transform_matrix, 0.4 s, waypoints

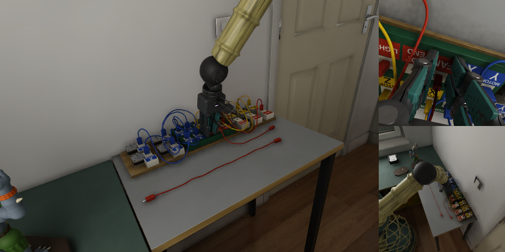R 773 -47 779, 25 -2 -97, 9 100 0, 22. Base. Camera 182 390 1174, 76 -46 -46, -56 -82 -11
matrix: -0.965 0.094 0.245 0.773 0.091 0.996 -0.021 -0.047 -0.246 0.002 -0.969 0.779; gripper: 0.022
base: 0.000 0.000 0.000

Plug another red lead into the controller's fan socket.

matrix: -0.973 0.076 0.216 0.770 0.069 0.997 -0.040 -0.048 -0.218 -0.024 -0.976 0.791; gripper: 0.023
